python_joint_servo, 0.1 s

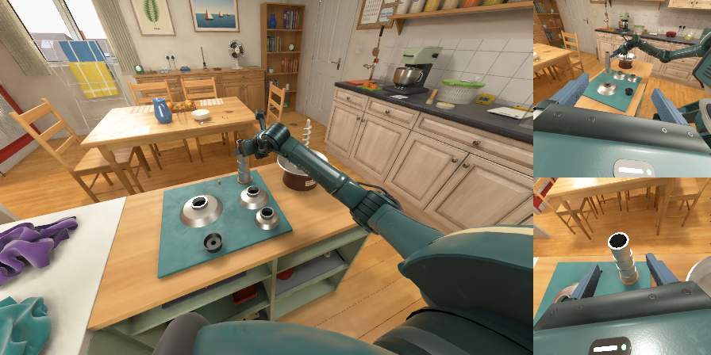R joints 52 30 -39 90 -150 64 25, 676 -180 191, 82 17 -55, 22 -98 2, 80. L joints 2 56 43 107 -49 88 -53, 362 362 357, 40 -90 -17, -91 -37 -17, 110. Torso joints 372. Base. Head -22 38. Camera 110 -32 513, 73 -29 -62, -37 -93 0
right.servo_j([0.907, 0.516, -0.681, 1.578, -2.615, 1.109, 0.434])
right.gripper.move(0.080)
left.servo_j([0.034, 0.972, 0.742, 1.860, -0.848, 1.540, -0.918])
left.gripper.move(0.110)
torso.move(0.372)
base.move(0.000, 0.000, 0.000)
head.move(-0.377, 0.664)

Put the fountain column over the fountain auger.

right.servo_j([0.908, 0.508, -0.685, 1.570, -2.617, 1.102, 0.433])
head.move(-0.376, 0.664)
